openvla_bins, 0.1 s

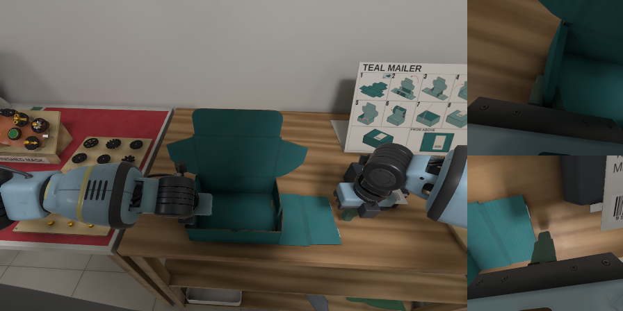R 301 159 571, 2 66 75, 100 1 -3, 0. L -105 146 602, 2 32 95, 100 3 -3, 9. Base. Head 9 46. Camera 1357, 0 -69 -72

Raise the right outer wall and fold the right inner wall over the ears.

128 128 128 128 128 128 0 128 128 128 128 128 128 0 128 128 128 128 128
